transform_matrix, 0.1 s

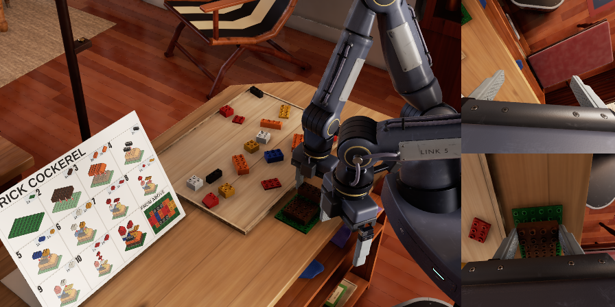R 306 -287 54, -1 0 -100, -51 86 0, 63. L 444 41 268, 0 0 -100, 0 100 0, 110. Base. Camera 929 653 1084, -30 -71 -64, -92 38 1
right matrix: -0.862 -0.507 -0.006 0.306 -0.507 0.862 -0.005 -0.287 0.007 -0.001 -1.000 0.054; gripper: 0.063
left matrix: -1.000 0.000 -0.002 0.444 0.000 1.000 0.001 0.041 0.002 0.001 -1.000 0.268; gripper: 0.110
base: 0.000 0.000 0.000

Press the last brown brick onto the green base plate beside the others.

right matrix: -0.864 -0.503 -0.004 0.307 -0.503 0.864 -0.002 -0.286 0.005 0.000 -1.000 0.054; gripper: 0.053
left matrix: -1.000 0.000 -0.001 0.444 0.000 1.000 0.001 0.041 0.001 0.001 -1.000 0.268
